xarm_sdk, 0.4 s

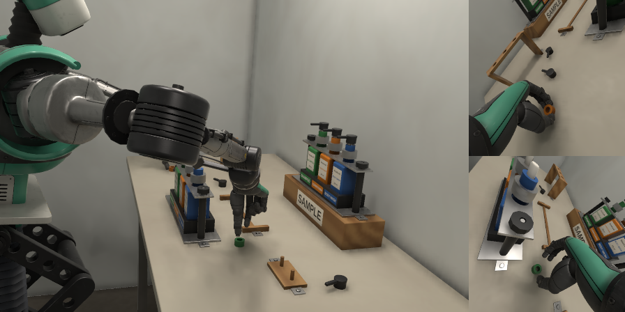R 473 -202 851, 0 -1 -100, 68 73 0, 40, tips 15 19 124, 24 74 125, 7 75 126, -10 40 66, -21 39 59. L 535 381 815, -1 0 -100, -74 67 1, 16, tips 15 -32 124, 24 -62 125, 6 -64 125, -10 -40 62, -21 -40 56. Base. Camera -45 -1045 1293, 48 83 -27, 87 -49 6
right.set_servo_cartesian([472.9, -201.9, 850.9, -179.9, 0.4, 137.2])
right.set_gripper_position(354)
right.move_thumb(14.8, 19.2, 124.1)
right.move_index(24.1, 73.9, 125.3)
right.move_middle(6.6, 74.5, 125.7)
right.move_ring(-10.0, 40.1, 65.7)
right.move_little(-21.0, 39.5, 59.5)
left.set_servo_cartesian([534.8, 381.5, 814.8, 179.5, -0.4, -132.5])
left.set_gripper_position(139)
left.move_thumb(15.3, -32.1, 123.5)
left.move_index(23.9, -62.0, 125.1)
left.move_middle(6.5, -63.6, 124.7)
left.move_ring(-9.7, -40.0, 62.3)
left.move_little(-21.2, -39.6, 56.4)
base.move(0.0, 0.0, 0.0)

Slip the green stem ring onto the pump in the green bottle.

right.set_gripper_position(357)
right.move_thumb(15.0, 18.8, 124.1)
right.move_middle(6.6, 74.6, 125.6)
right.move_ring(-10.1, 40.0, 65.7)
right.move_little(-20.6, 39.0, 59.2)
left.set_servo_cartesian([530.6, 363.2, 841.8, 179.5, -0.5, -136.8])
left.set_gripper_position(5)
left.move_thumb(16.4, -45.2, 119.5)
left.move_index(22.7, -55.1, 123.3)
left.move_middle(5.6, -56.4, 121.8)
left.move_ring(-9.6, -40.1, 58.4)
left.move_little(-21.1, -40.8, 53.9)
base.move(0.1, -0.1, 0.0)
